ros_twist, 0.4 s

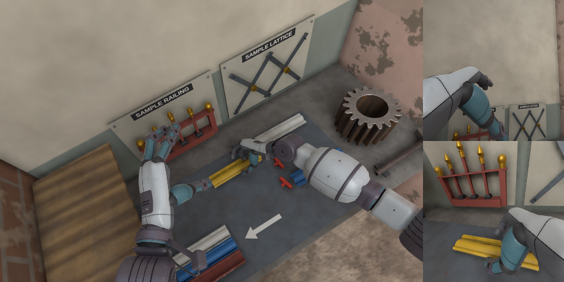R 786 -1 35, -14 60 -79, 97 22 -1, 43, tips 21 15 149, 21 102 150, 9 54 93. L 613 138 526, 62 -57 -54, -75 -23 -62, 119, tips 21 14 152, 30 -130 154, 6 -130 154. Camera 333 84 1017, 52 -1 -85, -28 -95 -16

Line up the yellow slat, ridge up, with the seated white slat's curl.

right_twist: {linear: {x: 0.000, y: -0.002, z: -0.003}, angular: {x: 0.00, y: 0.00, z: 0.00}}
right_gripper: {position: 0.043}
right_thumb: {thumb_x: 0.000, thumb_y: 0.000, thumb_z: 0.000}
right_index: {index_x: 0.000, index_y: 0.000, index_z: 0.000}
right_middle: {middle_x: 0.000, middle_y: 0.000, middle_z: 0.000}
left_twist: {linear: {x: 0.000, y: 0.000, z: 0.000}, angular: {x: 0.00, y: 0.00, z: 0.00}}
left_gripper: {position: 0.119}
left_thumb: {thumb_x: 0.000, thumb_y: 0.000, thumb_z: 0.000}
left_index: {index_x: 0.000, index_y: 0.000, index_z: 0.000}
left_middle: {middle_x: 0.000, middle_y: 0.000, middle_z: 0.000}
